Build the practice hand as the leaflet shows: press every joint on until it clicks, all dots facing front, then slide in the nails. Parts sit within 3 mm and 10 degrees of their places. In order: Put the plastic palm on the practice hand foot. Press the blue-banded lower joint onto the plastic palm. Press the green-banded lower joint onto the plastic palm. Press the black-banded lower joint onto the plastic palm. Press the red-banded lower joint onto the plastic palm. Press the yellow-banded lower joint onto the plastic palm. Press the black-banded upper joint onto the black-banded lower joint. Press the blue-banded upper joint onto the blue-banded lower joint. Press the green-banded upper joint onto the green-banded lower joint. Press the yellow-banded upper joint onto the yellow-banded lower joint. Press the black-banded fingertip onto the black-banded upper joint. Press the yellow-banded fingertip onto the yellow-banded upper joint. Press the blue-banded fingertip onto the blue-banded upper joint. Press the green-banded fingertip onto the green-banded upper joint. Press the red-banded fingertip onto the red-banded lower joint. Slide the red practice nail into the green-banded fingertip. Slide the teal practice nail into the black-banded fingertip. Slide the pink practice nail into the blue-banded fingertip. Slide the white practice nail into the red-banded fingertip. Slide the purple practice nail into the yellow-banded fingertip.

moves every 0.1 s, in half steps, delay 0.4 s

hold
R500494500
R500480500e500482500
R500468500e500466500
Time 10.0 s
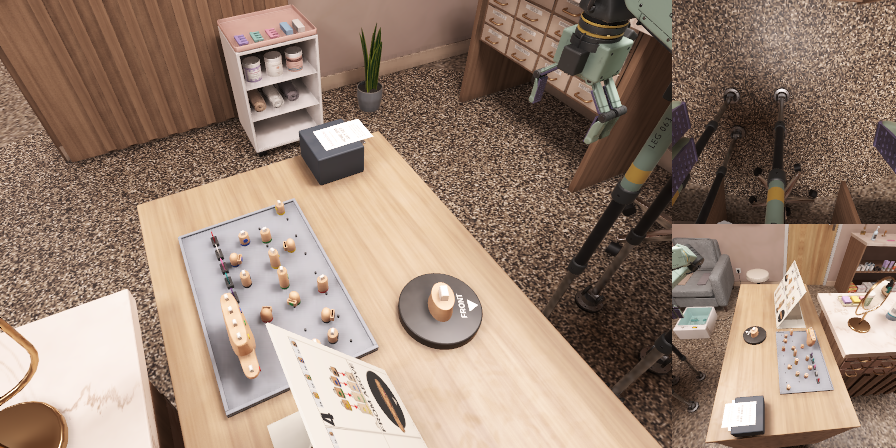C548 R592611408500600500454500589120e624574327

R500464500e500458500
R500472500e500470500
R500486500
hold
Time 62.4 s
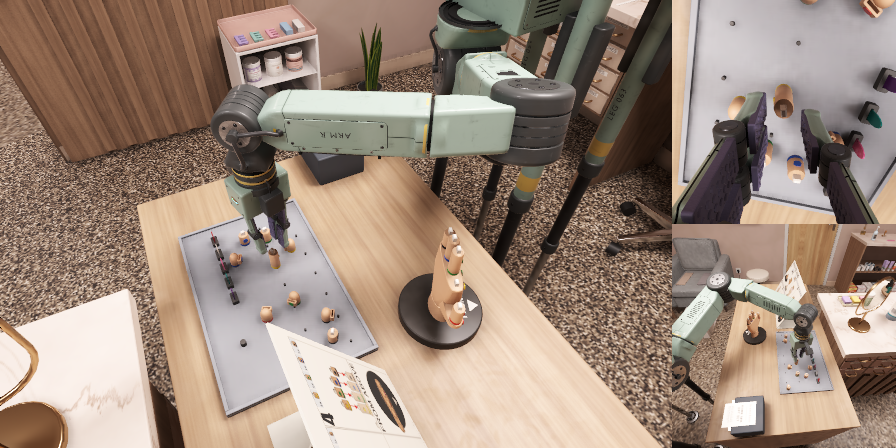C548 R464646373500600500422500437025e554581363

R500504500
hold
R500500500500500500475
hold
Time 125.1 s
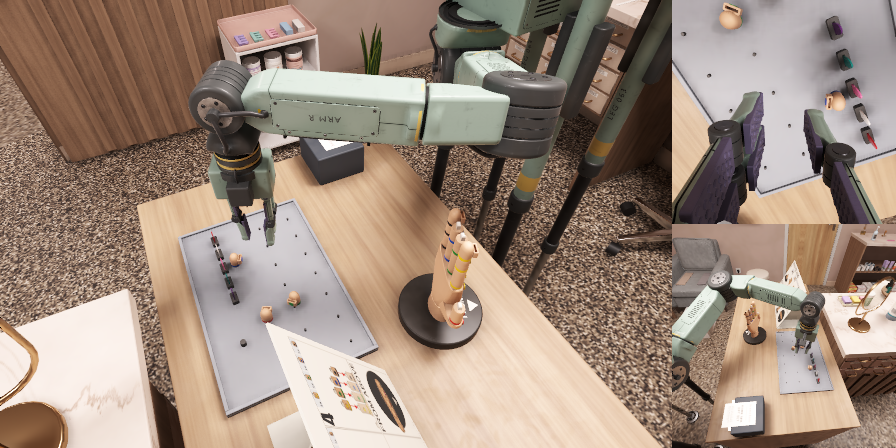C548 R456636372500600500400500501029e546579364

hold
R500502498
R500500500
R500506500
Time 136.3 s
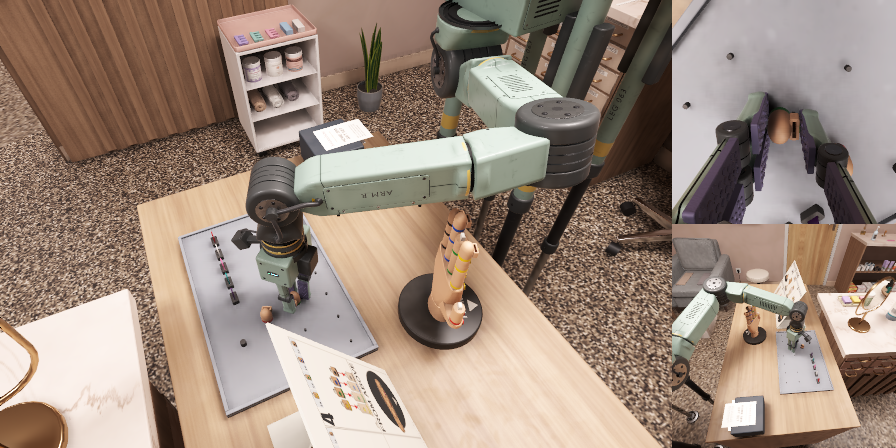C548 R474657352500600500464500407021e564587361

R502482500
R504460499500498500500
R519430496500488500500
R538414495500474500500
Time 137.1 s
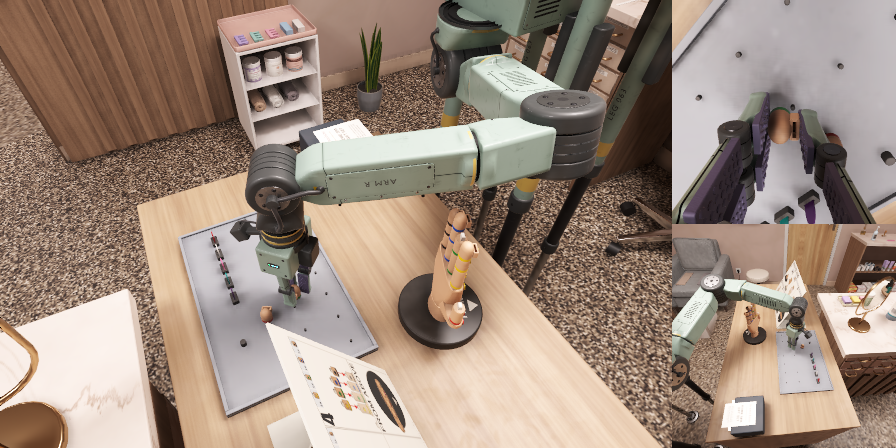C548 R477647352499600500470500405020e568580364

R590428487502414499500e571482529
R590430487502412499500e568480533
R592428487500410498500e564486532
R589428489500410498500e558492531
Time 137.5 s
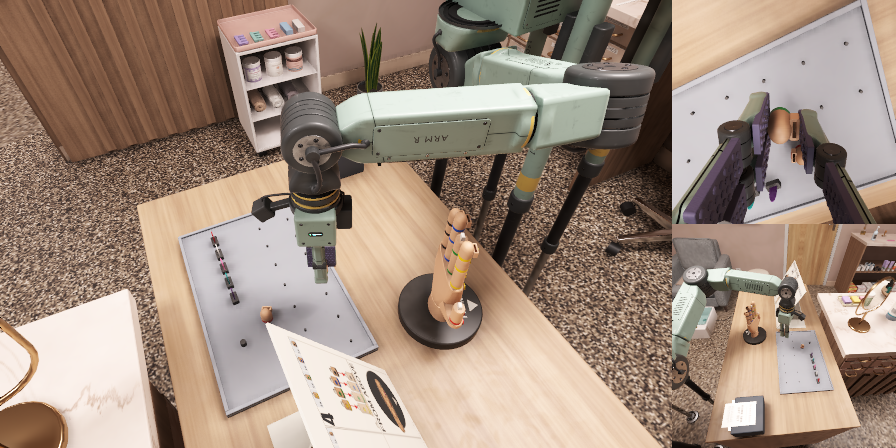C548 R492630350499600499513500401020e583575369

R589428489502412499500e556490534
R588430486502416499500e550490533
R588432486500424498500e544496529
R583436487500430500500e539500526
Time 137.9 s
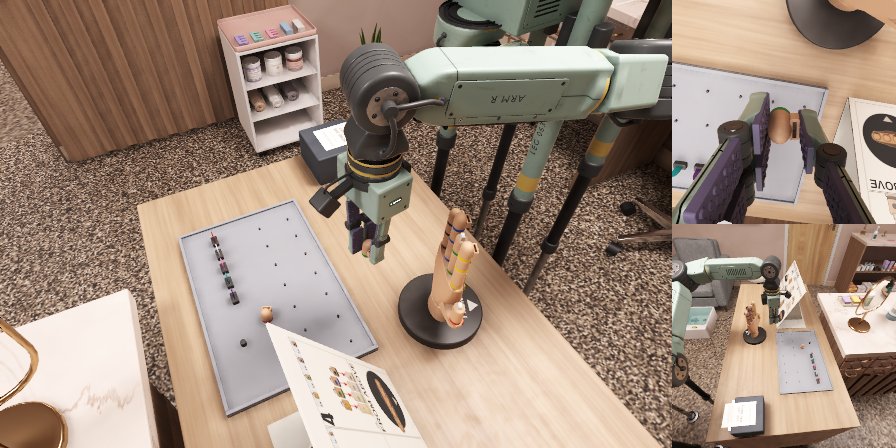C548 R510615347499600499568500427020e597572375

R568454490500448500500e532500522
R549476493502466499500
R528492496500482498500
R509498498
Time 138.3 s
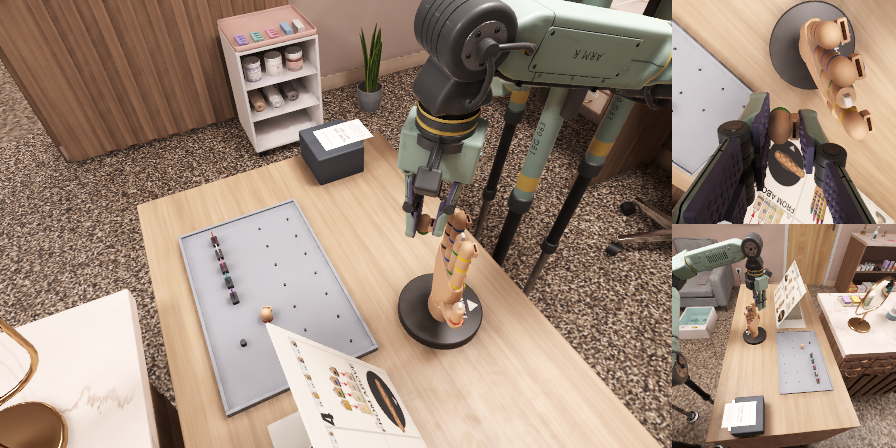C548 R528601345500600499597500475020e607571382

R500500500500498500500
hold
hold
R500518500
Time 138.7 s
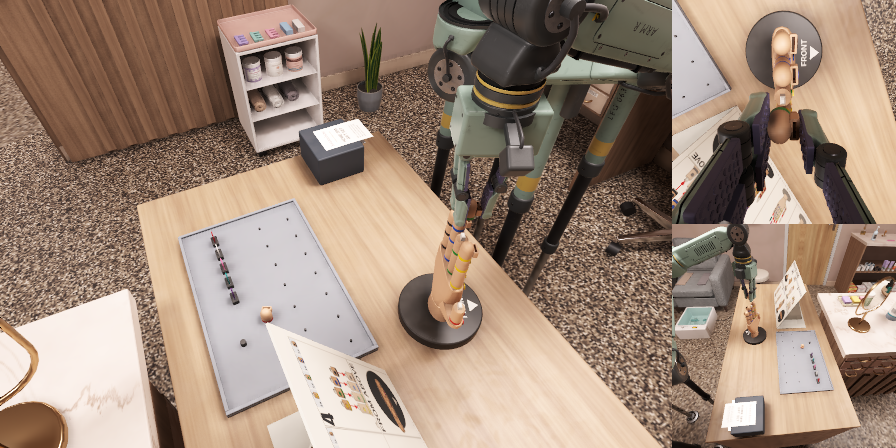C548 R537596344500600499600500497020e610570385

R500536500500498498500
R500542500
R500536500
R500528500
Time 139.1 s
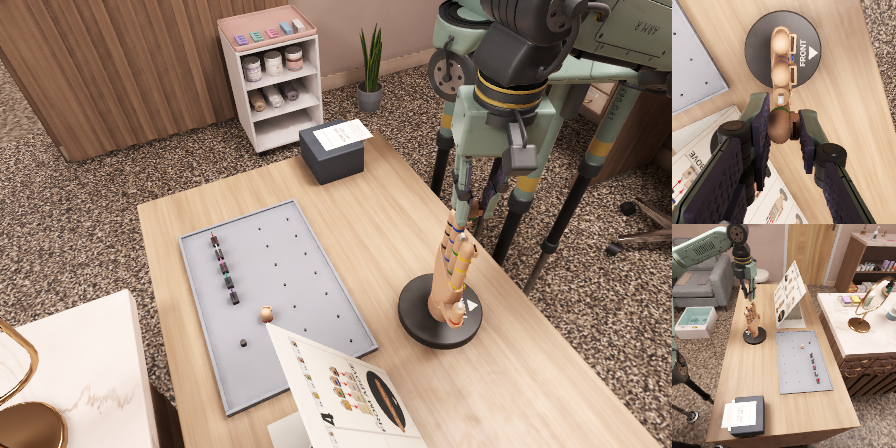C548 R537596344500600500600500498020e610571385

R500524500
R500522500
R502524500
R502526500
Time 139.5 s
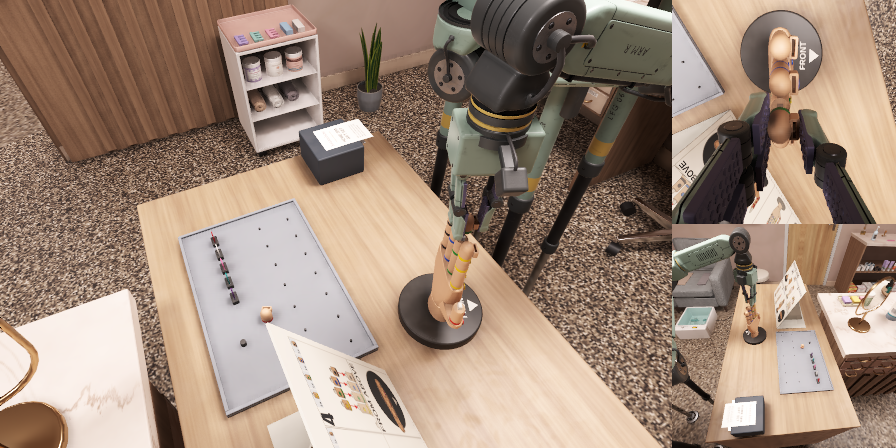C548 R537604344500600500600500499020e612574384

hold
R500506500
R500496500
R500494500
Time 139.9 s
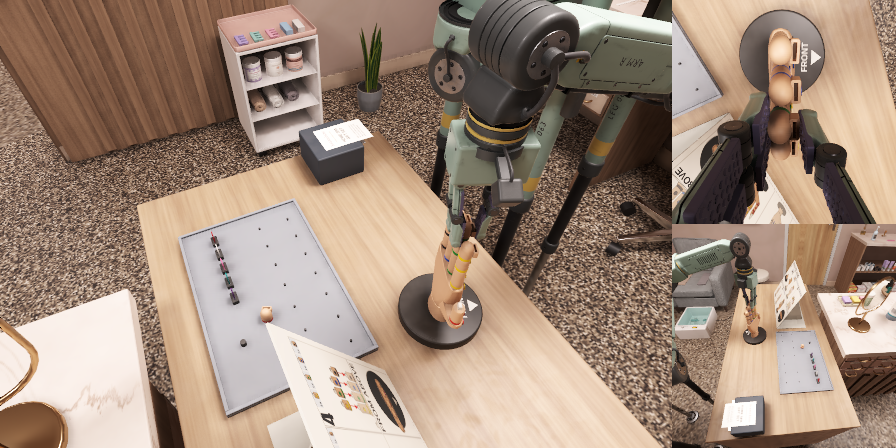C548 R537607344500600500600500498020e613576384

hold
hold
R500498500
R500500500500500500510
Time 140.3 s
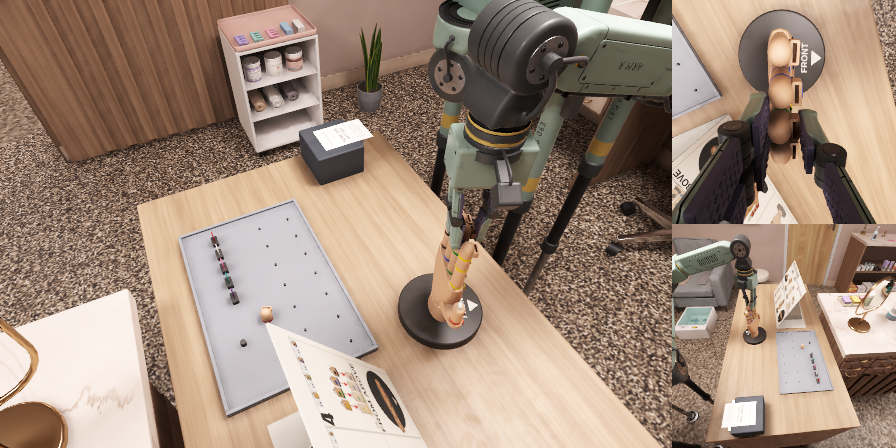C548 R537607344500600500600500499020e612575384

R500500500500500500509
hold
hold
hold
R500492500
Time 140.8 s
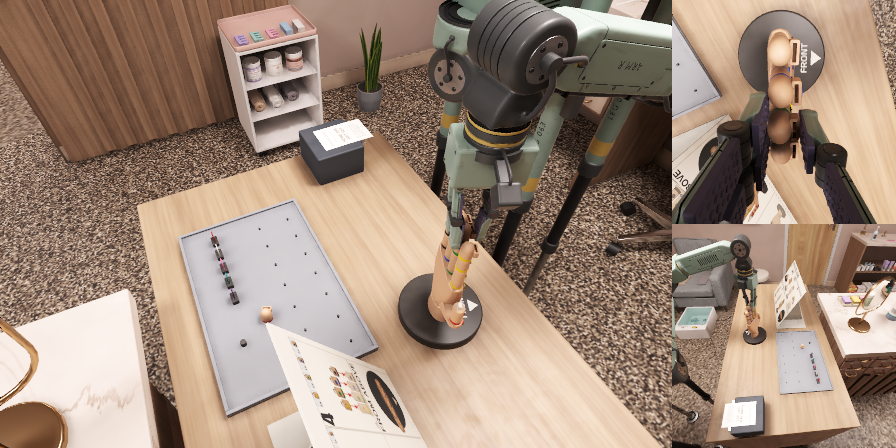C548 R537607344500600500600500499026e612575384

R500484500
R500472500
R498462500
R488454499500494500500e479484493
R471456501500488500500e467486484
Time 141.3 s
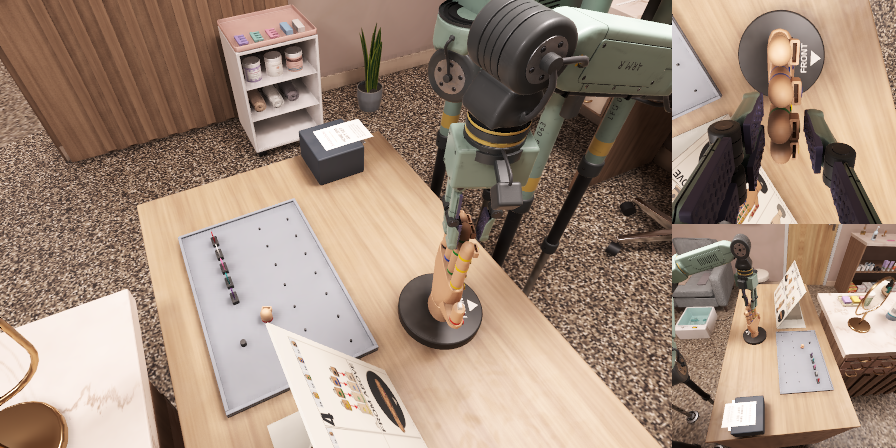C548 R537606344500600500600500499029e612575384

R442480502500474500500e452494470
R415512502500460500500e439494463
R401540501500450500500e437494464
R397552500500446500500e435502464
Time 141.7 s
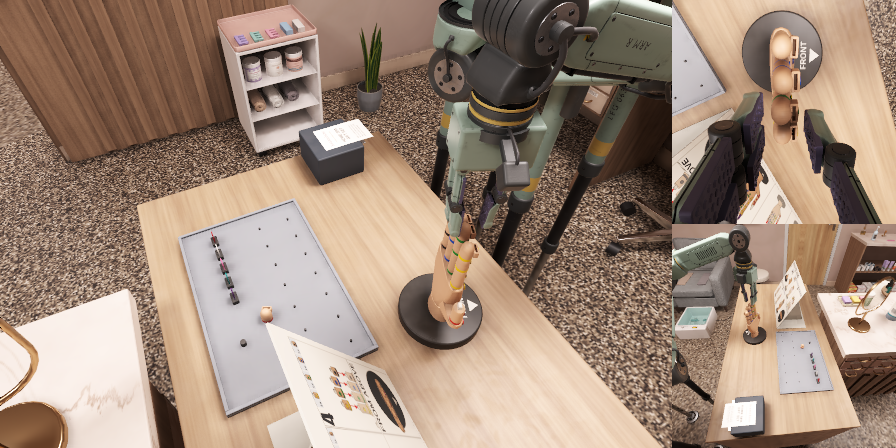C548 R535598344500600500600500501029e608571383

R401554503500444500500e434506466
R398556504500440502500e428514464
R401556503500438502500e427512468
R399558502500438502500
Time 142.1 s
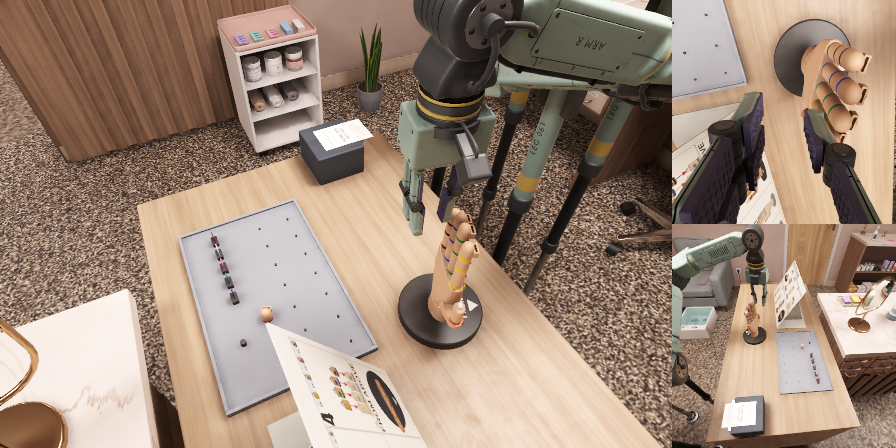C548 R518601344501600500596499529029e595570376

R399556500500440502500
R401558501498442501500
R403562501498446501500
R407566502500452502500
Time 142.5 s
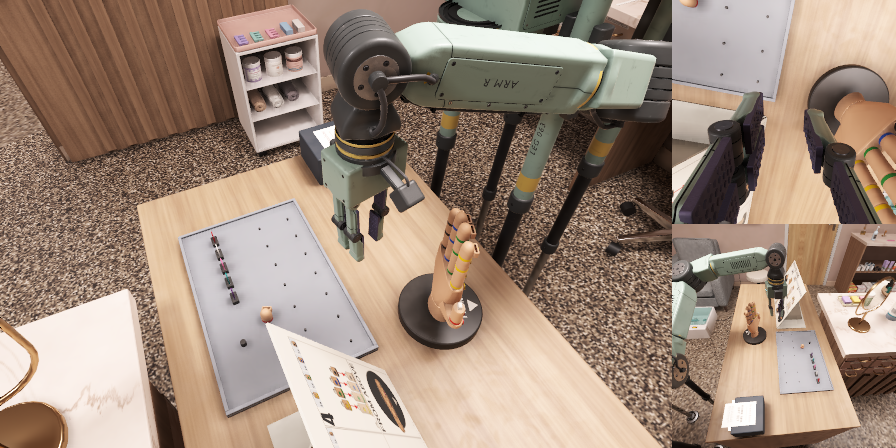C548 R498613345501600501575499566029e580572369

R415574502500458502500
R430580502500466502500
R452574501500480502500
R476560498500490502500
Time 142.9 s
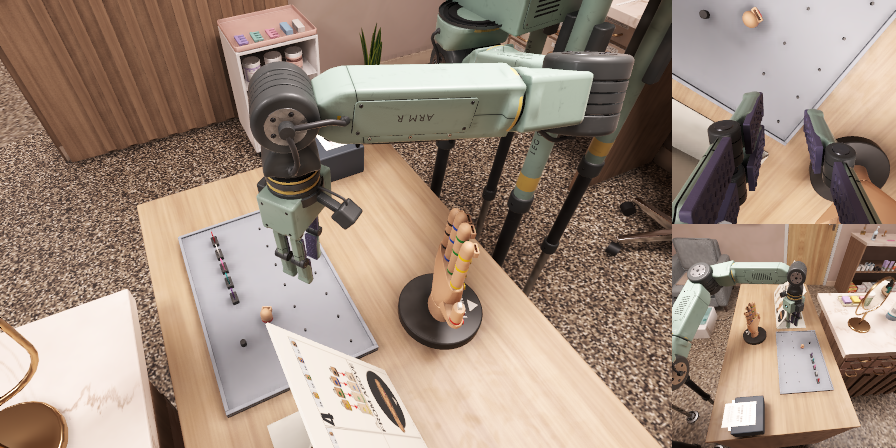C548 R478625345501600500543499590029e563574365

R492534498
hold
hold
hold
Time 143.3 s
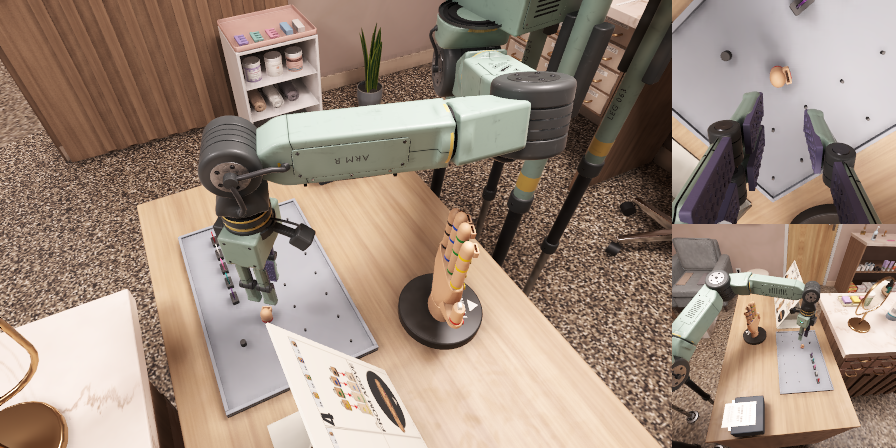C548 R465640345501600501524499597029e553580363

R500500500
hold
R500510500498498500500
R500528500498494500500
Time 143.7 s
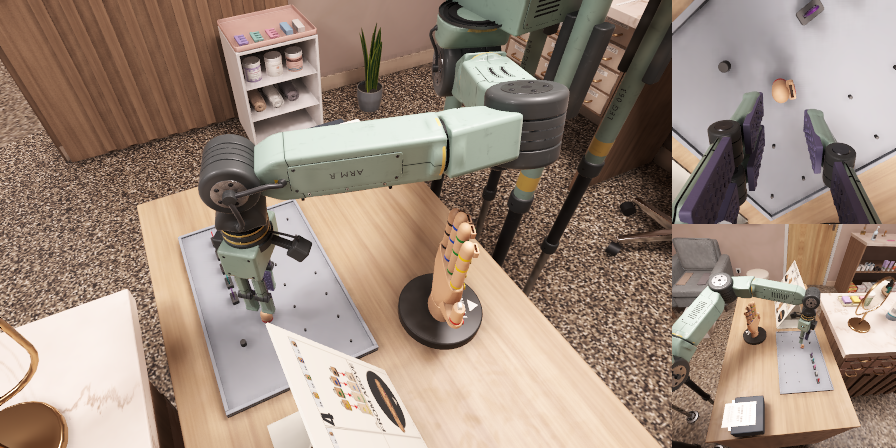C548 R465643345500600501523500597029e553581363

R500542500500494500500e499522494
R500548500500496500500e502528492
R502546500
R502540500
R500532500
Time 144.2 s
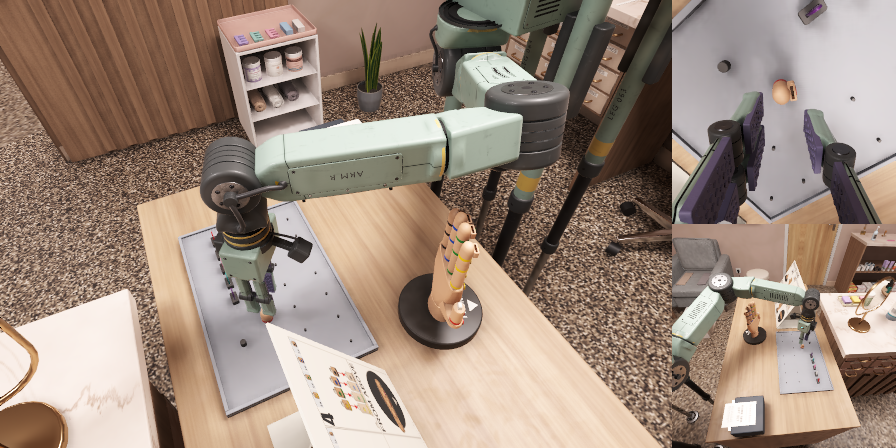C548 R465645345500600500522500598029e553581363

R500522500
R500510500
hold
hold
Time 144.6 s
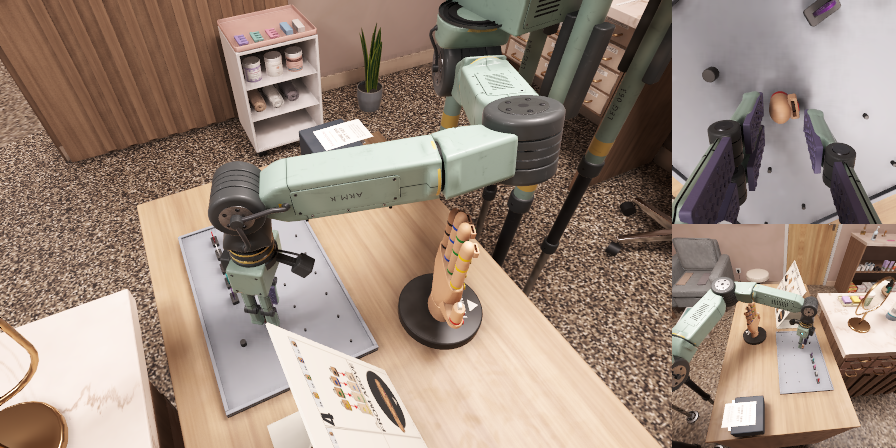C548 R465655345500600500520500598029e553587361

R500500500500500500471
hold
hold
hold
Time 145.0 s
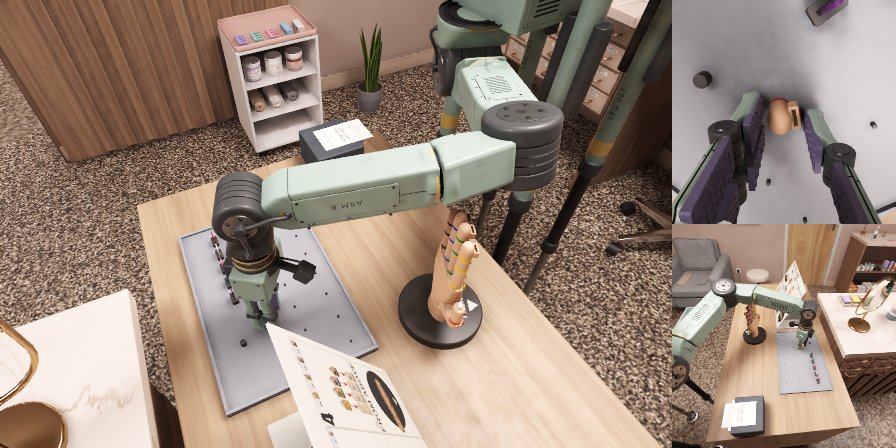C548 R465657345500600500520500598029e553588361

hold
hold
hold
hold
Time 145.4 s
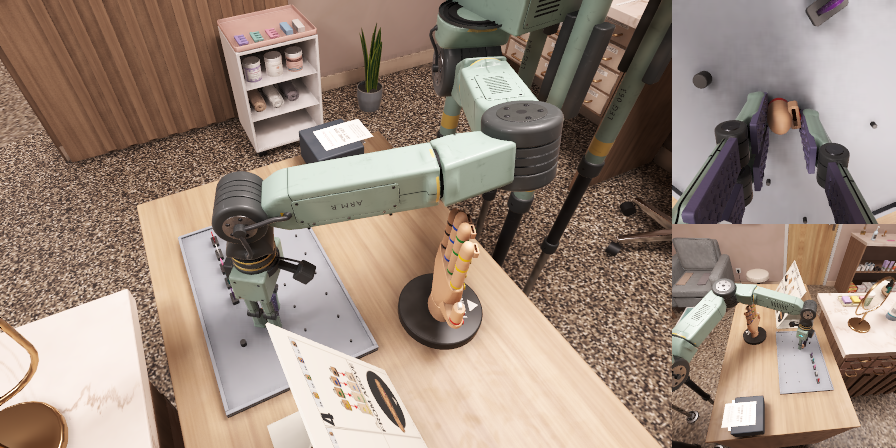C548 R465657345500600500520500598022e553588361

R500482500
R502460499500502500500
R518432494500508500500
R539420491500518500500
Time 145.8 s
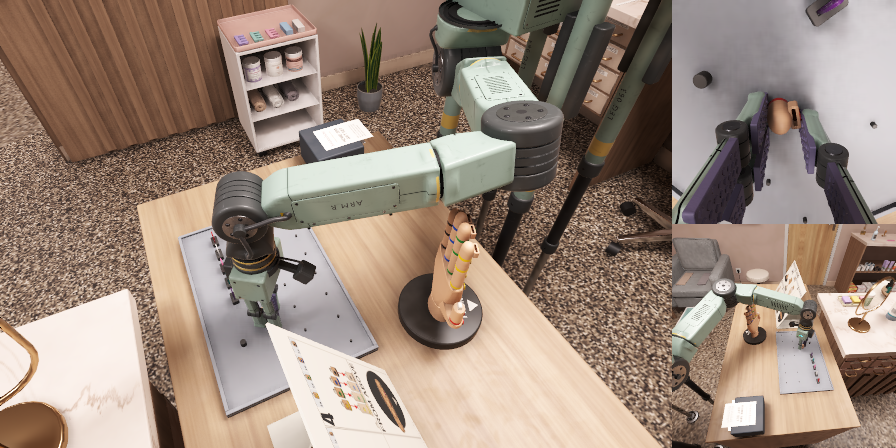C548 R465657345500600500520500598022e553588361

R563416486500532500500
R581428480500544498500
R592444477502554499500
R601454475500564498500
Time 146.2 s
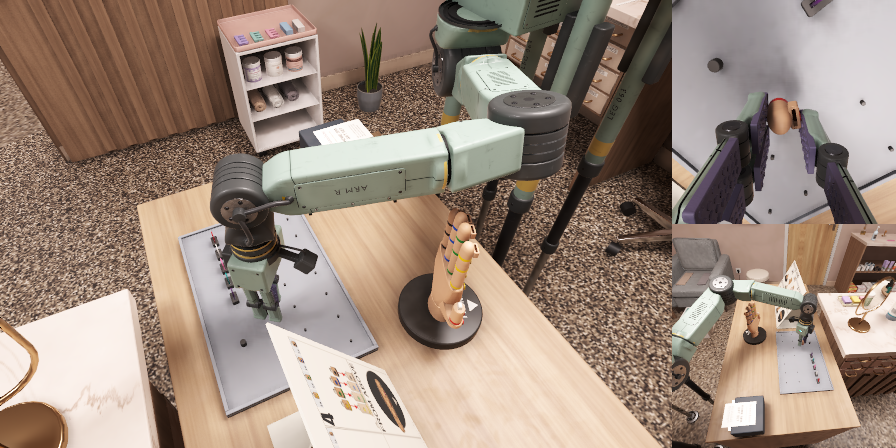C548 R468645344500600499526501597022e557582363

R605462476500570498500
R605464474500574498500e583510516
R605464474500574498500e580514519
R605464474500574498500
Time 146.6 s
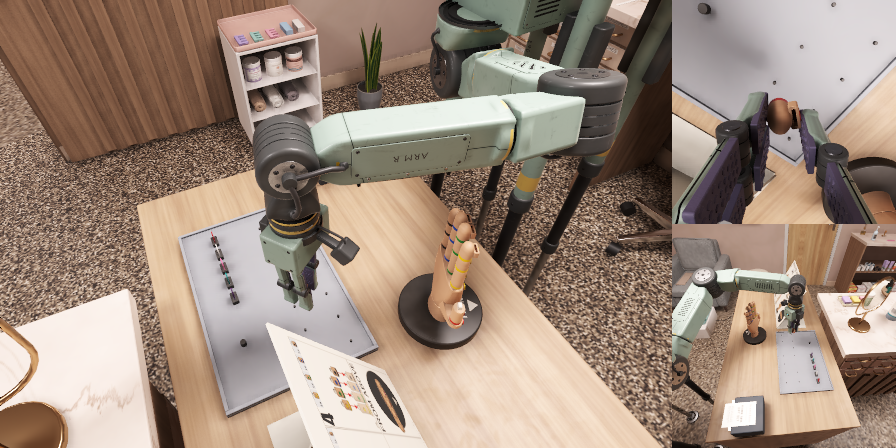C548 R486633340499600499559501581022e574578365

R605464476500572498500
R603464473500568498500
R605464474500564498500
R596468476500558498500e555484536
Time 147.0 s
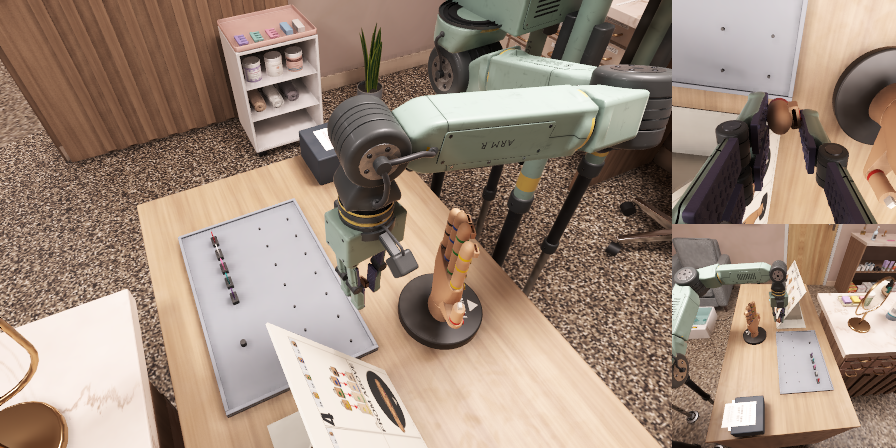C548 R508625335500600499592501540022e591579370

R579480480500544498500e543480533
R555494486500528498500e529490524
R528504494500514498500
R509502496
